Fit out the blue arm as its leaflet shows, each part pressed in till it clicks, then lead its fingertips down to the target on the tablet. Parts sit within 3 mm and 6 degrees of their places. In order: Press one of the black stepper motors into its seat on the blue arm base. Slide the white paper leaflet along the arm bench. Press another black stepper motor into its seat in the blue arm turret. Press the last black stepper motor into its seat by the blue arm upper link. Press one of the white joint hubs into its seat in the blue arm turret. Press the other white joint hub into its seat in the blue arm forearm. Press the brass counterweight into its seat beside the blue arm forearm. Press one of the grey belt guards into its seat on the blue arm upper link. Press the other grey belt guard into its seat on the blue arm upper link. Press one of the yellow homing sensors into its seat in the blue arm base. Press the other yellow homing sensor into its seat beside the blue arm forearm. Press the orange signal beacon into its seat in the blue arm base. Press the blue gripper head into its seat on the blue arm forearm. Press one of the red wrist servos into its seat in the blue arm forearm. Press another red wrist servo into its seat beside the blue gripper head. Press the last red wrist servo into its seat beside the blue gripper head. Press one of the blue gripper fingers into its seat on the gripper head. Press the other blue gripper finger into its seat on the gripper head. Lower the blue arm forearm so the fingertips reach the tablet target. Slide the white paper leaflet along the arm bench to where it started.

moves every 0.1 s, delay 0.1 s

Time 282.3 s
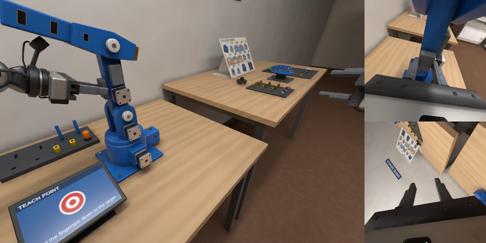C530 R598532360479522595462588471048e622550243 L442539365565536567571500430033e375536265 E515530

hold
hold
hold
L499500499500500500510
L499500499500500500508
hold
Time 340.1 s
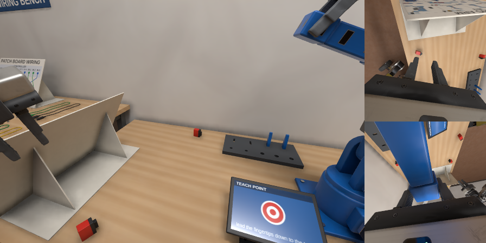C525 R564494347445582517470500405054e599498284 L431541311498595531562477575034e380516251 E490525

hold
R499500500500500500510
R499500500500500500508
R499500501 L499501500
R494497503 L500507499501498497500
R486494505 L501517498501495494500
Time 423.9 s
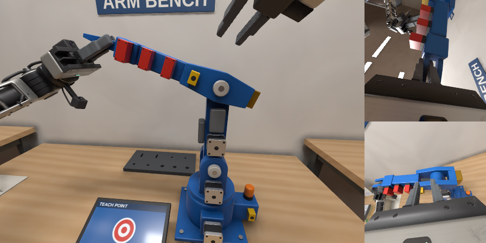C520 R520488330474550582593535509026e591488250 L462487346589456493508500600011e386536288 E520520

L505502501
hold
L505501500
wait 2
L502500500
L499499501
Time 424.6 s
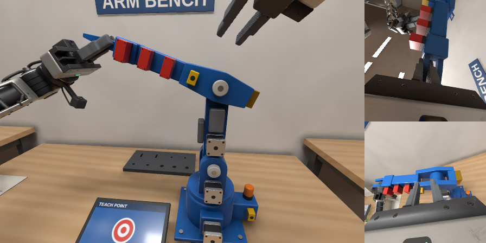C520 R520488330473550582593535509026e591488250 L462488346590457492509500600011e386536289 E520520

L498499501
hold
hold
L498499500500499500510
L498499500500499500508
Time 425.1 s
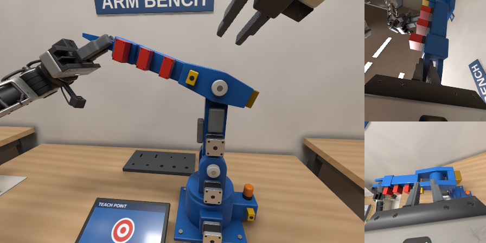C520 R520488330473550582593535509026e591488250 L462487347590457491510500600011e386536289 E520520

hold
hold
R496501501501499501500 L496500501
R489504502502498503500 L487500501
R482505501503495506500 L480500502
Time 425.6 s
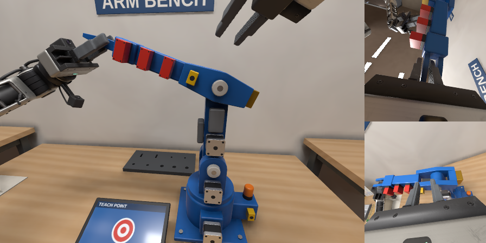C520 R519488331472549583593536510026e591489250 L460487347590457492509500600019e385536288 E520520

R478503498504489510500 L476500503
R477501495505482514500 L475500503
R476501492505476517500 L474499502
R475500489506473519506 L475501503501498502500
R477498486506473520500 L477506503501495507500
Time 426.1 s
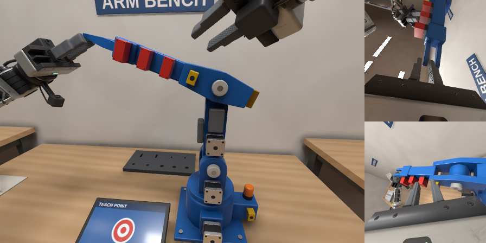C520 R506490328439533572575554538026e597498255 L447487348590458492508500600019e384536286 E520520

R479496484505474522508 L481513505502489512500
R482495483504475523500 L485522508502483517500
R484494482504476525503 L492529511502483519500
R487493482503478527500 L501532514503485518500
R489493483500480528504 L511529512504491515500
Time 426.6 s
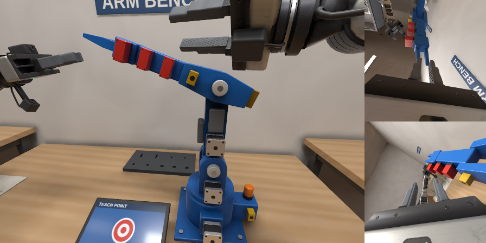C520 R497487319407494537522571567039e601526266 L439497352598483514485496599019e381537280 E520520

R491494484498483529500 L517522508503498511500
R494494487494487531504 L516513504502502506500
R497495491490491532500
R498496494487495529504
R498499497485500526500
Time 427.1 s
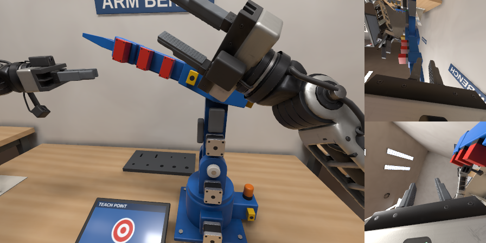C520 R493484313418446519465573558051e586560274 L445506355598495517483489598019e381537280 E520520

R498501500484503522503
R499503504483505517500
R499505507482508513503
R499508509480511511500
R499511511478514508504
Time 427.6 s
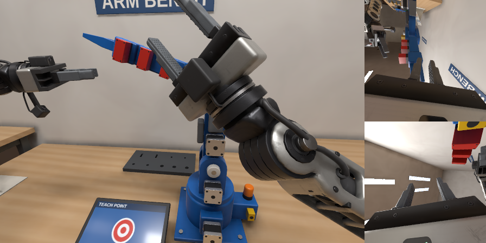C520 R493485314440431541445573541057e586558274 L445505355598495517483489598019e381537280 E520520

R498514514475516505500
R498517516473518502503
R497520517472520498500
R497520519473520494500
R497519522475519492500
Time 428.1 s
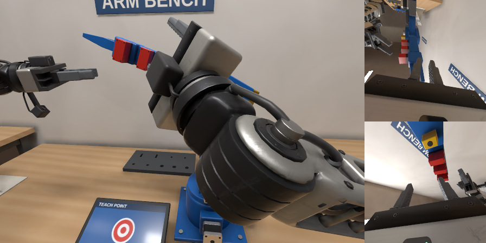C520 R491494322466461586451585519064e578544281 L445505355598495517483489598019e381537280 E520520

R496516527480516492500
R494511532485512492500
R494506532491507494500
R496502527496503497500
R498500518
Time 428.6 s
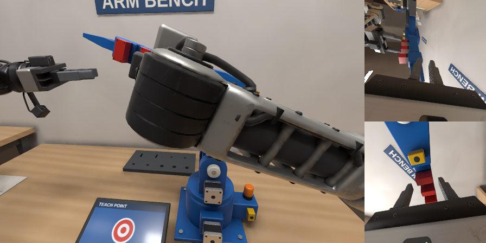C520 R488500337484491598466594503064e564534284 L445505355598495517483489598019e381537280 E520520

R499499508
R499499502500500500500
hold
hold
R500499505
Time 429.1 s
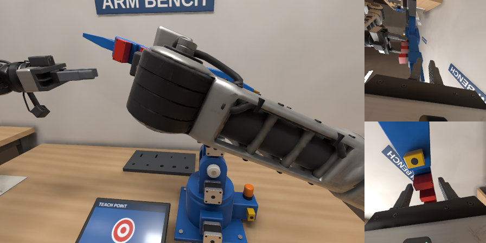C520 R488500340484491598467594503064e563533284 L445505355598495517483489598019e381537280 E520520

R499498512
R498498518
R497498521
R497498519
R498499515
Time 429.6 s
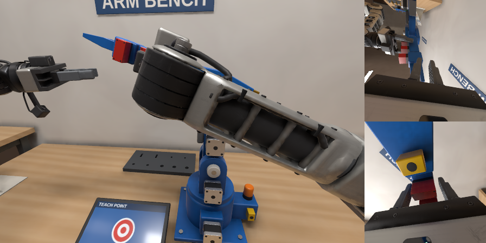C520 R487499348484491598467594503064e561533284 L445505355598495517483489598019e381537280 E520520

R499500508
hold
R500500500
R500500500500500501467
hold
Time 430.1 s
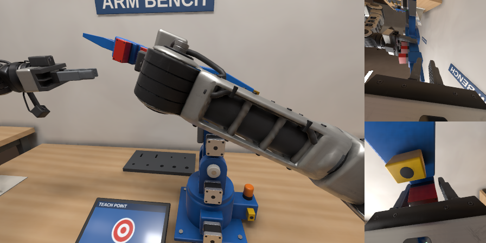C520 R486499351484491598467594503063e560533285 L445505355598495517483489598019e381537280 E520520

hold
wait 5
R499500497500497500500
R499500493500495500500
R498500490500492500500
R498500488500490500500
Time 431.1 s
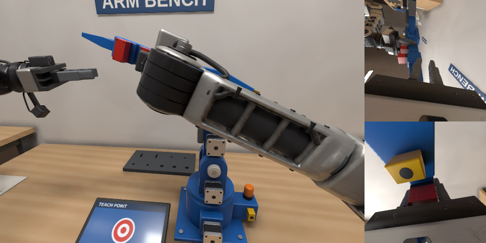C520 R486499350482491598466594502043e561534284 L445506355598495517483490598019e381537280 E520520

R499500486500488500500e519503497
R499500484500487500500
R500500483500487500500
R501500483500486500500
R502500482500485500500
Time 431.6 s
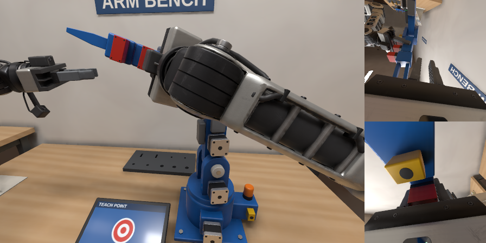C520 R486499344463491592466594496043e570536283 L445506355598495517483489598019e381537280 E520520

R502501481500485499500
R499506480501486495500
R494512480503488490500
R488519482505491486500 L500500500
R484521484506494484500
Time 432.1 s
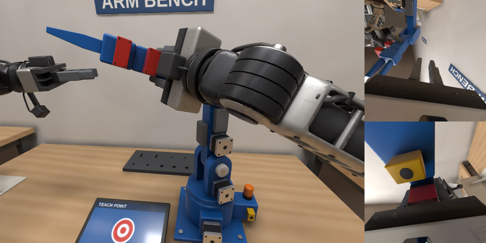C520 R486501335441493581474596490043e582538279 L445506355598495517483489598019e381537280 E520520

R482524486507497483500
R482525488507498483500
R484526489508498482500
R486527490508499482500
R488527491508499482500
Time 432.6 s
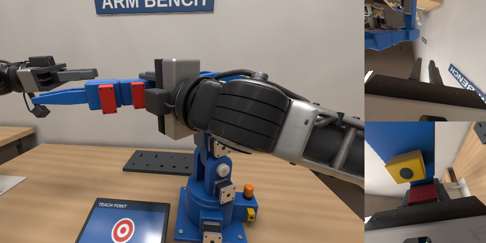C520 R480513331437501578504600502043e583534279 L445506355598495517483489598019e381537280 E520520

R489527491508499482500
R491528492508499482500
R492528494508499482500
R494527495508499483500
R496526496508499483500
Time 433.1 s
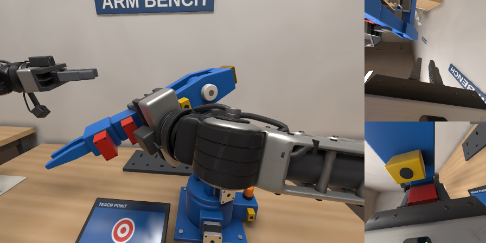C520 R476526329438510578534593515043e581530279 L445506355598495517483489598019e381537280 E520520

R498525496508499483500
R499524497508499484500
R500523498507499484500
R501522498507500485500e495491500
R501521499507500485500
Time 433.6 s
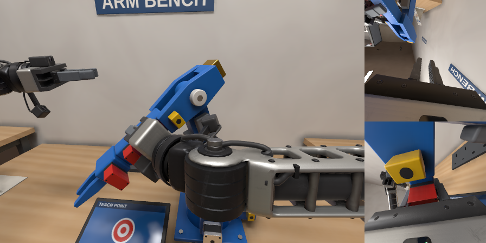C520 R476538329442517580558577526043e580526279 L445506355598495517483489598019e381537280 E520520

R502520499507500486500
R504518500506500487500
R504516500506500488500
R504514500505500489500
R504513500505500490500
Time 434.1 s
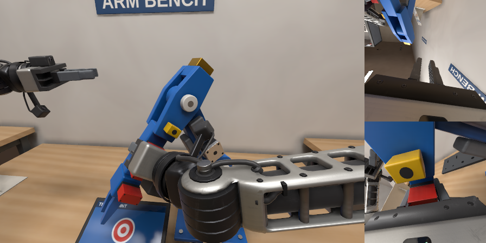C520 R477546329446521582574559533043e578522279 L445505355598495517483489598019e381537281 E520520

R503512500504500491500
R503510500504500492500
R502507499
hold
hold
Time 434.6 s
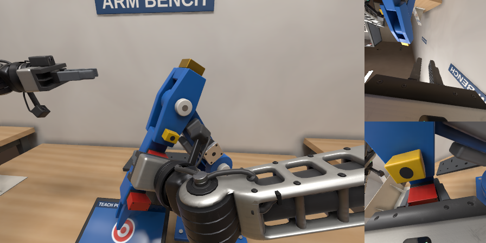C520 R478550330449523583580548536043e577521279 L445505355598495517483489598019e381537281 E520520

R501503499501500498500
R501504499
R501505499502499497500
R501507498502499496500
R500508498502499495500
R500508498502499495500
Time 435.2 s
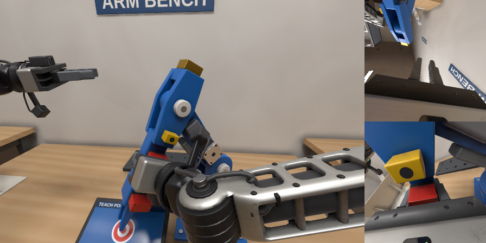C520 R479551330449523583581545537043e576520279 L445505355598495517483489598019e381537281 E520520

R501507498502499495500
R501506498502499496500
hold
hold
hold
R500500500500500500500
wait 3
R500500500500500500529
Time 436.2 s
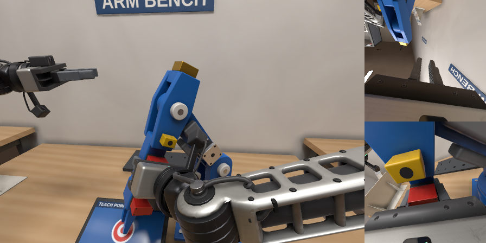C520 R479553330450524583583541538043e576520279 L445505355598495517483489598019e381537280 E520520

hold
hold
hold
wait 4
R504500493501500499500
R508499486
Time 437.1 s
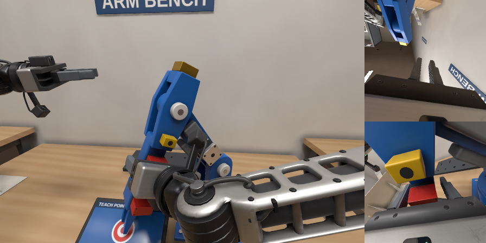C520 R479553330450524583583541538072e576520279 L445505355598495517483489598019e381537281 E520520

R511497482
R512495481500500499500
R512494482498500498500
R511494483497500497500
R510493484495500496500
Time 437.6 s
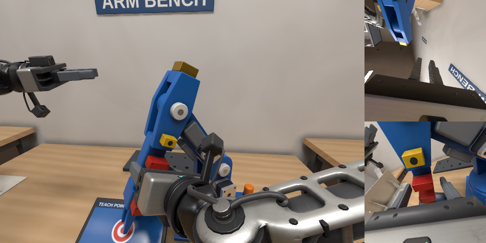C520 R483551322450524583583539539072e581517276 L445505355598495517483489598019e381537280 E520520

R510492485493500495500
R510489485494500495500
R510484485496500497500
R511476482501500501500
R511470480506500505500
